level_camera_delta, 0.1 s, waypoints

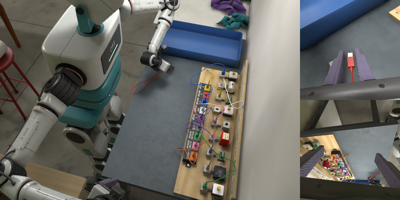R -58 903 291, 33 82 47, -82 0 57, 128. L 119 1105 1070, 48 71 52, 73 1 -69, 26. Base. Camera 1124, 0 80 60, 100 -1 0

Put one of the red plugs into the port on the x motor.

R500500500500500500501 L500500500501500500501 B500500500
